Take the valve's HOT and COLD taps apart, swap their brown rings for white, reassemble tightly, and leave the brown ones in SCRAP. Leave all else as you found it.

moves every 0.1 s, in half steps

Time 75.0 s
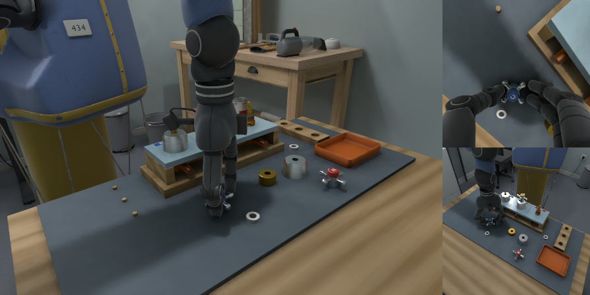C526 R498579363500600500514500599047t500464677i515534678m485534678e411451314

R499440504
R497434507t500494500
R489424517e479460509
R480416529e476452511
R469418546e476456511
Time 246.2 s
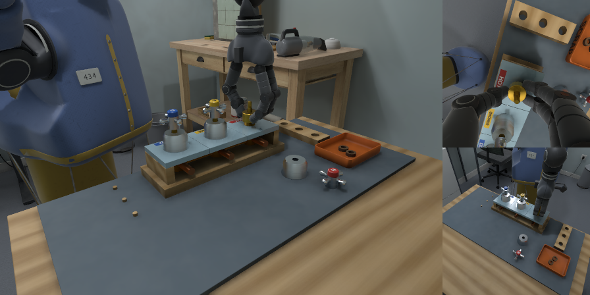C526 R517561422500600500577500436024t500475676i515521677m485523677e427414384

R499496504500560500500
R501496504500584500500m500479492
R501496504500598500500e509524467
R499496504500604500500
R499496504500604500500
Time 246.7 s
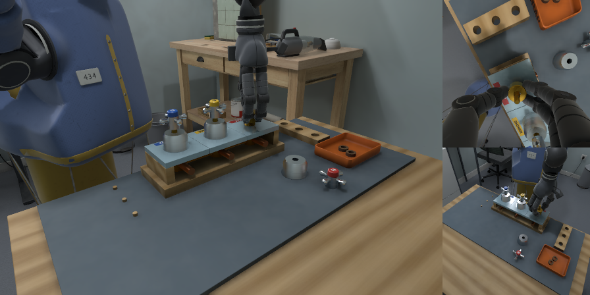C526 R517561422500600500507500400024t500476676i515521677m485522677e429419376

R499498504500604500500e511528467
R499498504500606500500
R499496504500604500500
R499498504500604500500e512528469
R499498504500604500500
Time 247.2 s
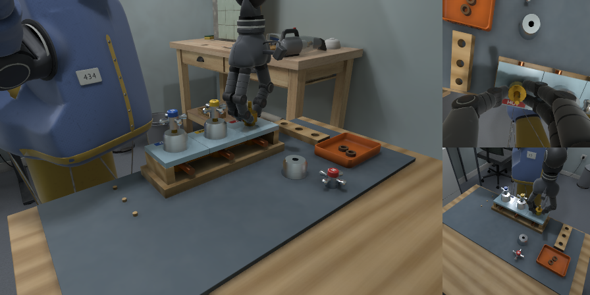C526 R517561422500600500424500436024t500476676i515521677m485522677e431426368

R499496504500604500500e510528471
R499498504500604500500
R499498504500604500500e509528474
R501496504500604500500
R499498506500604498500
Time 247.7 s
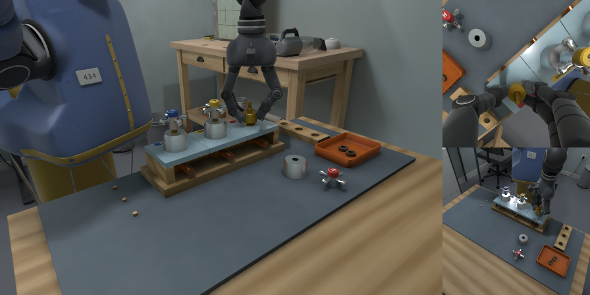C526 R517561421500600500403500524024t500476676i515521677m485522677e433433362

R499498504500604498500e509530474
R501496506500604500500
R501498506500604500500e510526479
R501498504500602500500
R501498504500600498500e508526480
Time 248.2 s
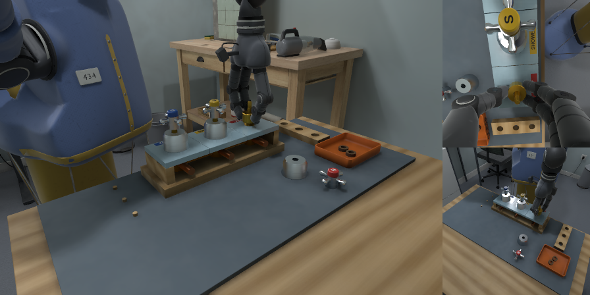C526 R517561421500600500461500592024t500475676i515521677m485522677e435439356

R501498504500600498500
R501498506500600500500e509524484
R501498504500600500500
R501496504498598500500
R501498504498600500500e509524486
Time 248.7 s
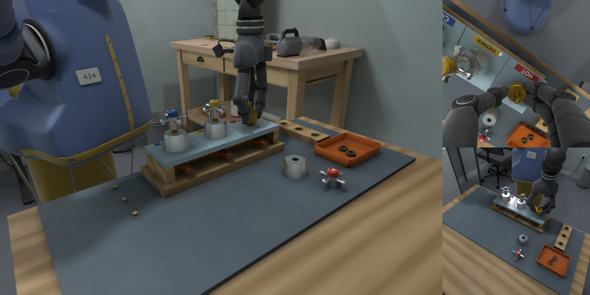C526 R516561422500600500547500588024t500475676i515521677m485522677e437446351

R501498504500600500500
R499496504500600498500e505522487
R499498504500600498500
R499498504500598500500e507516492
R501498504500588500500e498488509
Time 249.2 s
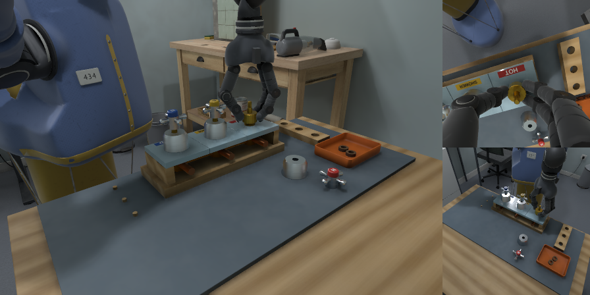C526 R516561422500600501598500519024t500475676i515520677m485522677e439451348

R499498504498574500500e497482513
R499496504498544500500
R498498502500516500500
R498498502
hold
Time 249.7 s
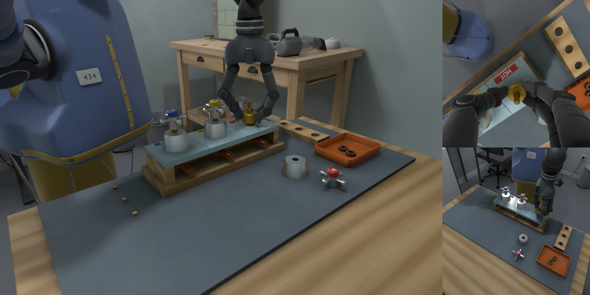C526 R516561422500600500600500492024t500475676i515521677m485522677e438448350

Rt500519493i500485495m500485495
Rt500506498i500495498m500495498
Rt500499500i500501500m500501500
Rt500498500i500502500m500502500
Rt500497500i500503500m500503500
Rt500497500
Ri500502500m500502500
Rt500501500
R500496502500496500500t500501500i500504500m500502500
R500494502500472500500t500499500m500502500
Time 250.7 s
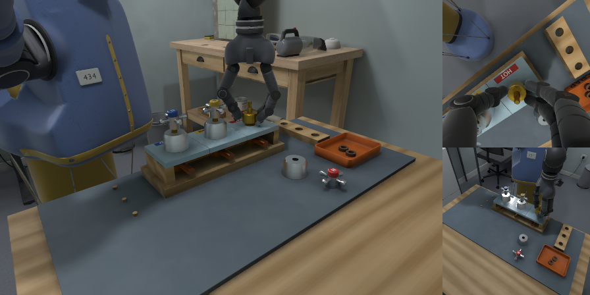C526 R516561422500600500600500495033t500472676i515526678m485527678e438448350

R498492502500444500500m500502500e493486506
R498490502500420500500e492480512
R500490502500406500500e490478512
R500494502500402500500e492480512
R500496500500402500500
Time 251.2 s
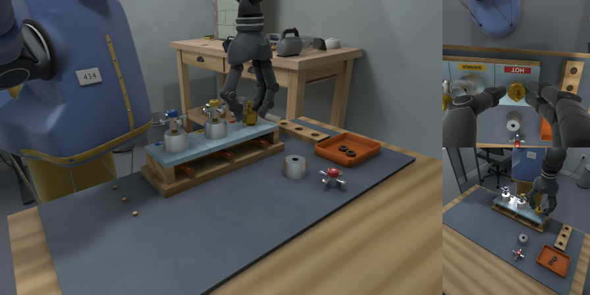C526 R516560422500600500575500566036t500470676i515528678m485528678e436443353

R500496502500400500500e495480513
R500498502500400500500
R500498502498400500500e494478518
R500498502500400500500
R500496502500400500500e494478520
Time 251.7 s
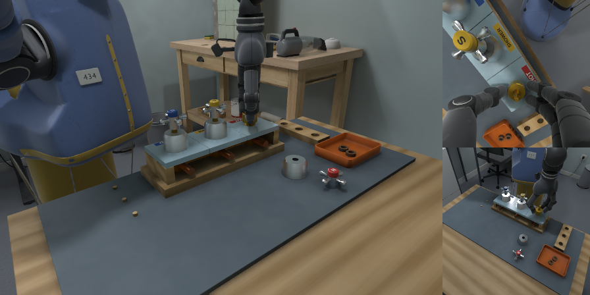C526 R517560422500600500494500600037t500470676i515528678m485528678e434437357

R502496502500400500500
R501496504500398500500e494476522
R501498504500398500500
R501498504500396500500e493476524
R500498502500396500500
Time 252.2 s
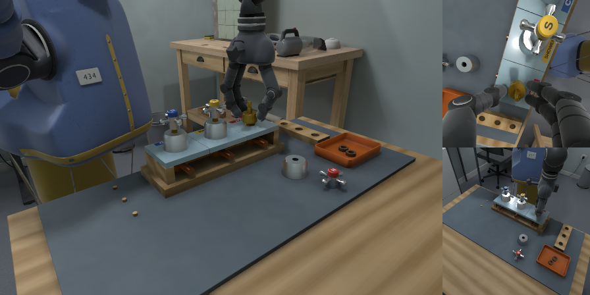C526 R517560422500600500417500555037t500470676i515528678m485528678e432431363

R499496504500396500500
R499496504500396500500e493476524
R499498504500396500500
R501498504500396498500e494476528
R499498504500396500500
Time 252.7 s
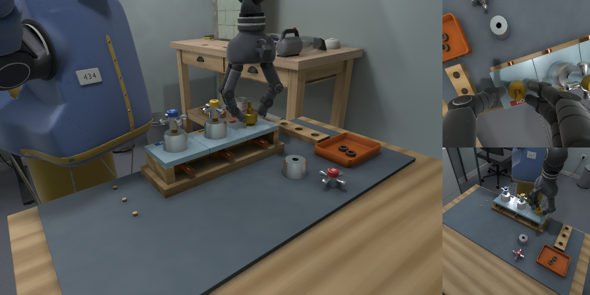C526 R517560422500600500406500465037t500470676i515528678m485528678e430424370

R498496502500398500500e494476530
R498498502500398500500
R499498504500396500500e492478530
R497498505500396500500
R497496505500396500500e493478532
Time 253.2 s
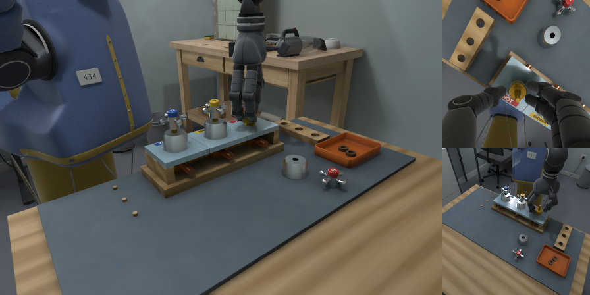C526 R517560422500600500472500404037t500470676i515528678m485528678e428417379

R498496502500396500500
R498498502500396500500e497480533
R498502502500396500500
R498504500500398500500
R498504500500410500500e505506493
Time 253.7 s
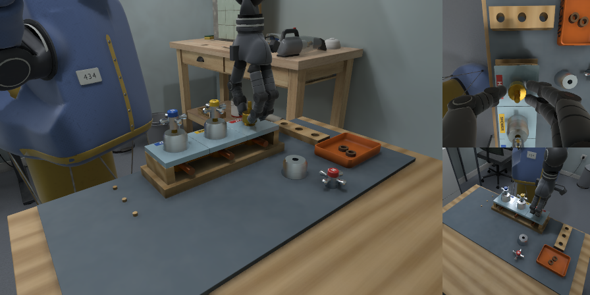C526 R517561422500600500560500420037t500470676i515528678m485528678e426412388

R498504502500426500500t500503500i500497500m500497500e510526459
R498502500500456500500i500496500m500496500e512526459
R500500500500484500500t500504500m500496500
Rt500503500i500496500m500496500
Rt500499500i500496500m500496500
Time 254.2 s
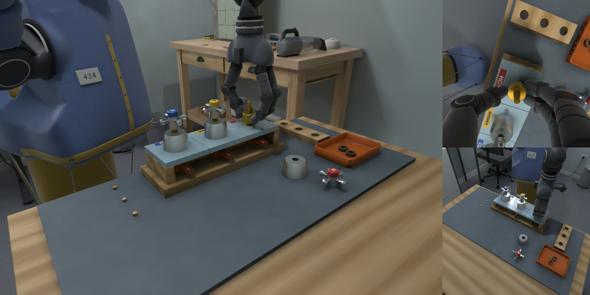C526 R516561422500600500579500439029t500473676i515524678m485524678e428415382

Ri500496500m500496500
Rt500500501i500501500m500499500
Rt500511497i500494498m500493498
Rt500521493i500486495m500486495
Rt500527489i500480493m500480492
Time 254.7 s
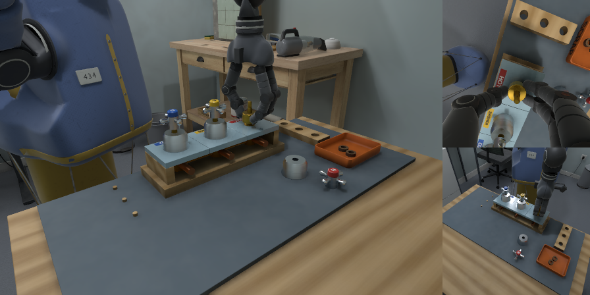C526 R516561422500600500579500439025t500475676i515522677m485523678e428415382

R501496504500504500500t500525490i500481493m500480492
R501496504500528500500t500525489i500480493m500479492
R501496504500558500500
R501496504500582500500
R501496504500596500500e509526467
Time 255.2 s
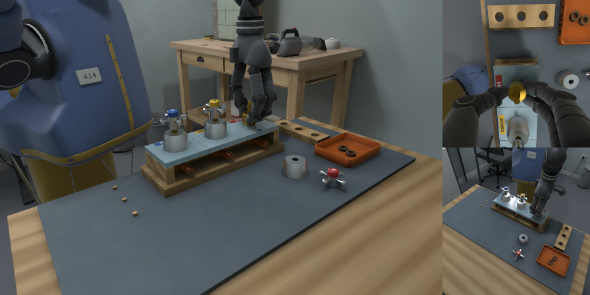C526 R517561422500600500545500411024t500475676i515521677m485522678e429418378

R501496504500604500500
R501498504500604500500e510526469
R501498504500604500500
R501496504500604500500
R501498504500604500500e511530467
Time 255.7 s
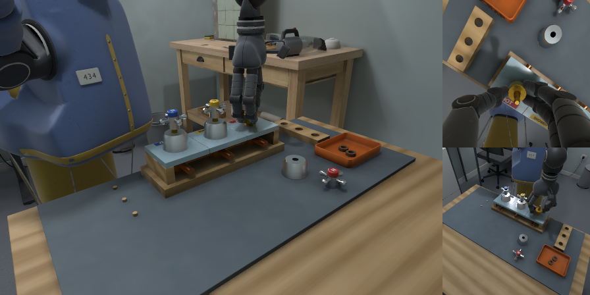C526 R517561422500600500454500411024t500476676i515521677m485522678e431425370

R501498504500604500500
R501496504500604500500e510528471
R501496504500604500500
R501498504500604500500e509528474
R500498502500604500500
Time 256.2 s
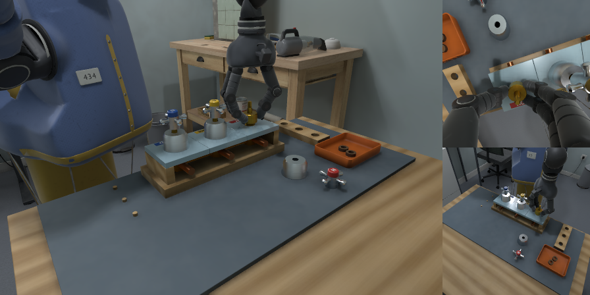C526 R517562422500600500401500484024t500476676i515522677m485522678e433431363

R501496504500604498500
R501498504500604498500e509528474
R499498504500604500500
R499498504500604500500e510526479
R501498504500602500500
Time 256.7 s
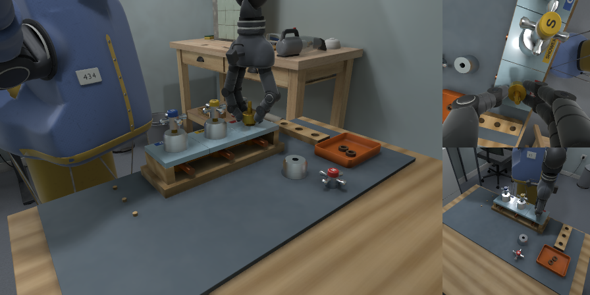C526 R517562421500600500429500570024t500476676i515521677m485522677e435438357

R499498504500602498500
R499498504500600498500e506526480
R499498504500600500500
R499498504500600500500e509524486
R501498504500600500500
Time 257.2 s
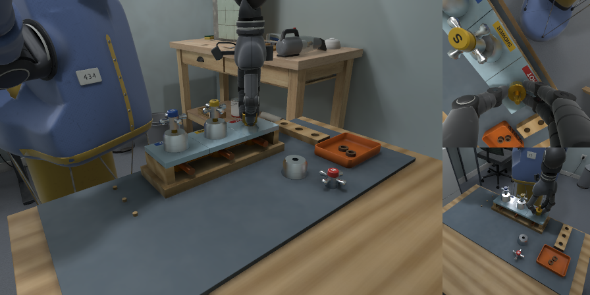C526 R517562421500600500512500599024t500475676i515521677m485522677e437444352

R499498504498598500500e510524488
R499498504498600500500
R499498504498600500500e508520488
R499498504500600500500
R499498504500600500500
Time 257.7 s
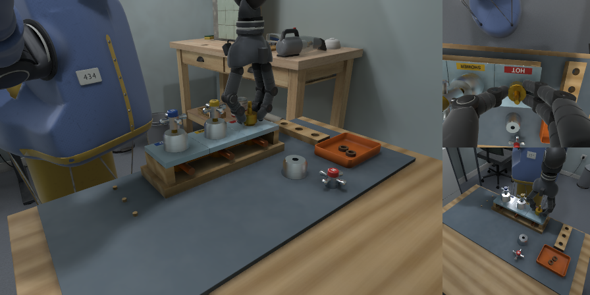C526 R516562422500600500585500553024t500475676i515521677m485522677e439450349

R499498504500598500500e506518490
R499498504498590500500e498486509
R499496504498576500500e497480513
R499496504500546500500
R501498504500518500500
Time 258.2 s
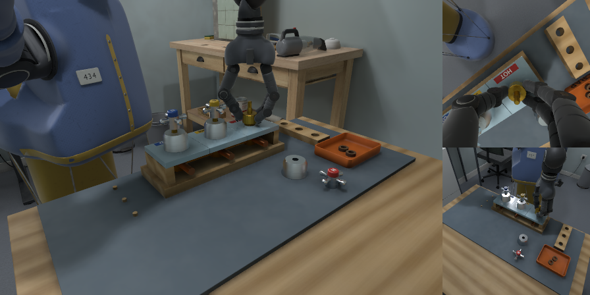C526 R516562422500600500600500493024t500475676i515521677m485522677e439449349

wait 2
Rt500520492i500484494m500484494
R499496504500500500500t500508497i500494498m500494498
Rt500499500i500501500m500501500
Rt500498500i500502500m500502500
Rt500497500i500503500m500503500
Rt500497500i500503500m500503500
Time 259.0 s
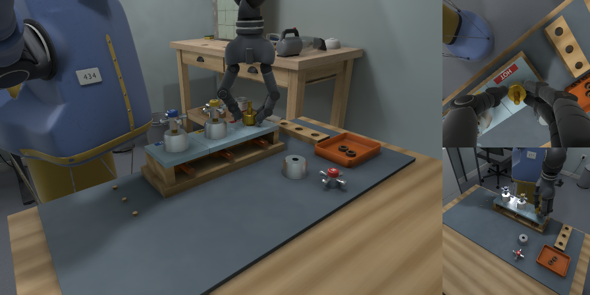C526 R516561422500600500600500492031t500471676i515524678m485526678e439449349

R500498502
Rt500500499
R498498502500496500500t500501500i500503500m500502500
R498494502500474500500t500500501i500503500m500502500
R498490502500446500500t500499501e491484508
R500488500500422500500e490478512
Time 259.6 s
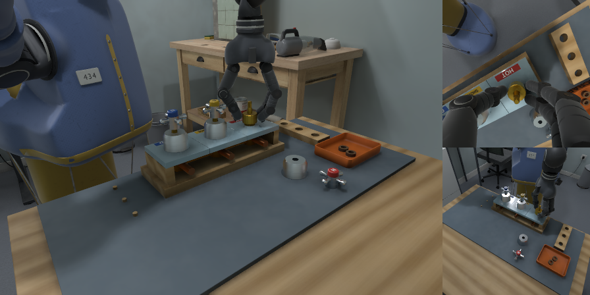C526 R516561422500600500599500511035t500471676i515528678m485528678e438448350

R500490500500408500500t500499500i500501500m500501500e490478512
R500492502500402500500e492480512
R500496502500400500500e493480514
R500498502500400500500
R500498502500402500500e495482513
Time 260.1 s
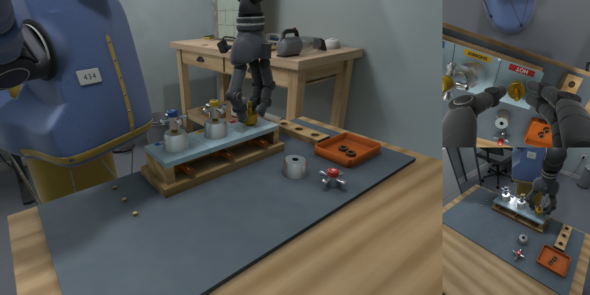C526 R517560422500600500556500583037t500470677i515529678m485529678e435442354

R500498502500402500500
R500496502500400500500e493478516
R500498502500400500500
R500498502500400500500e494478518
R500498502500398500500
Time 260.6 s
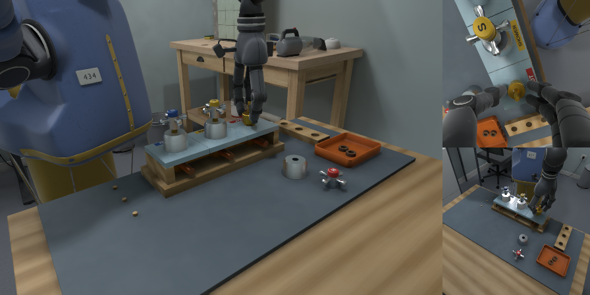C526 R517560421500600500470499595037t500470677i515529678m485529678e434436358

R501496504500396498500e492476522
R501498504500396498500
R501496504500396500500
R500498502500398500500e495478524
R501496504500398500500
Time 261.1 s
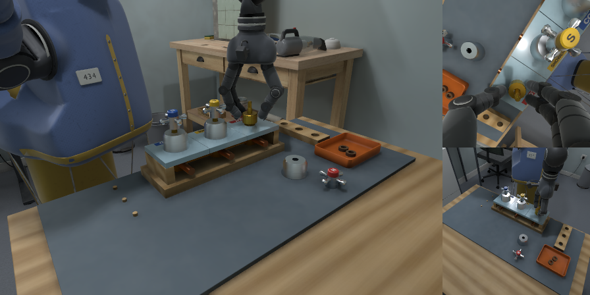C526 R517560422500600500405500532037t500470677i515529678m485529678e432429365

R499496504500396500500
R499498504500396500500e494476528
R498498502500396500500
R499496504500396500500
R499496504500396500500e494478528
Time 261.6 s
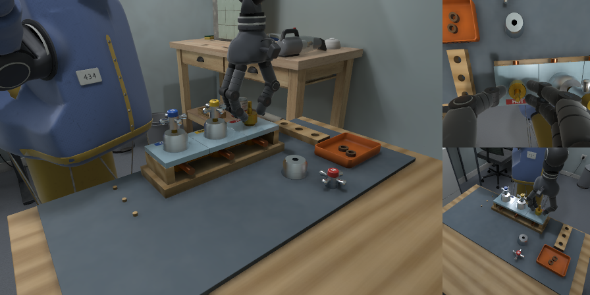C526 R517560422500600500418500443037t500470677i515529678m485529678e430422372

R498498502500396500500
R499498504500396500500e493476532
R497498503500396500500
R497498503500396500500
R498498502500396500500e495478532
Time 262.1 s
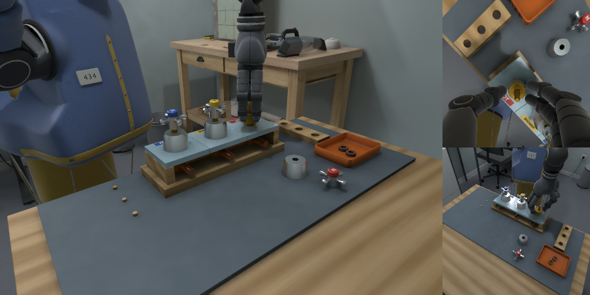C526 R517560422500600500498500400037t500470677i515529678m485529678e427416381

R498500502500396500500
R498502502500398500500
R498504502500408500500e503502497
R498504500500424500500t500503500i500497500m500497500
R500502500500454500500t500505500i500495500m500495500
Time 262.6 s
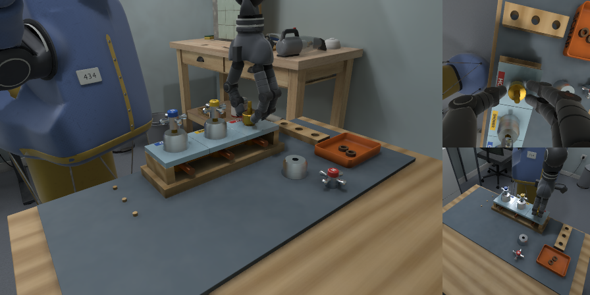C526 R516561422500600500574500433036t500470677i515529678m485529678e427413386

R500500502500482500500
Rt500499500i500495500m500495500
Rt500499500i500496500m500495500
Ri500496500m500500501
R499498504i500495500m500501500
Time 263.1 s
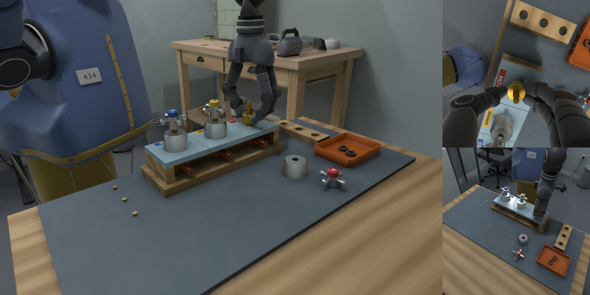C526 R517561422500600500579500439029t500471677i515522678m485523678e427413386

Rt500505499i500497499m500496499
Rt500518494i500488496m500486495
Rt500527489i500480492m500478492
R498498502500502500500t500523491i500482493m500480493
R500496502500524500500t500523491i500481493m500480493e506514478
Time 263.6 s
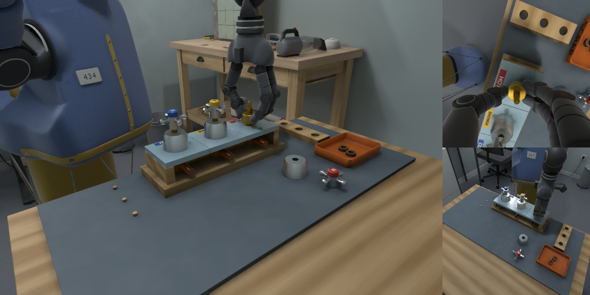C526 R517561422500600500579500438024t500475676i515521678m485522678e427413386

R501496504500552500500e511540438
R501498504500578500500e520566404
R501498504500594500500t500525489i500480492m500478491
R501498504500604500500t500528487i500477490m500475490
R499496506500606500500t500532485i500475489m500473489
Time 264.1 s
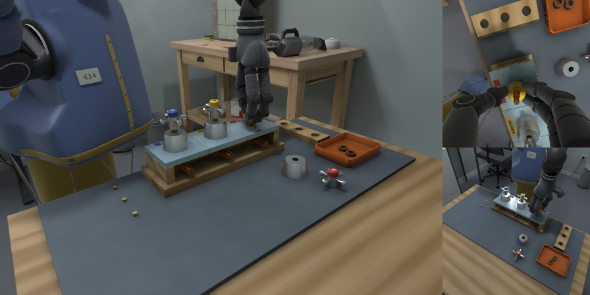C526 R517561422500600500521500402024t500475676i515520678m485522678e431424370

R501496504500604500500
R501498504500602500500i500474489
R501496504500604500500e511528473
R501496504500604500500
R501498504500604500500e509528476
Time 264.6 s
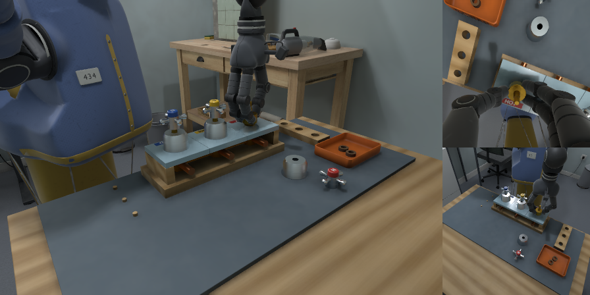C526 R517561422500600500434500425024t500475676i515520678m485522678e433431363

R501498504500604498500
R501496504500604498500
R501496504500604500500e509528476
R501498504500602500500
R501498504500602498500e508524480
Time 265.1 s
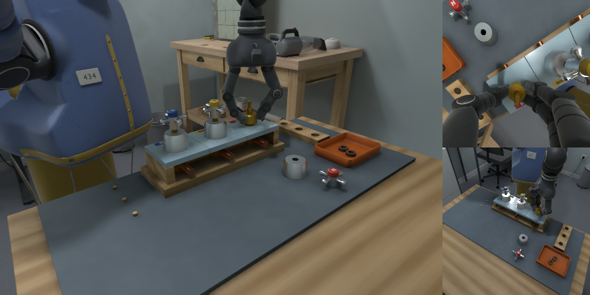C526 R517561421500600500400500509024t500475676i515520678m485522678e435438357

R501498504500604498500
R501496504500602498500e505518487
R501496504500596500500e501508494
R501498504500594500500
R501498504500596498500e505520487
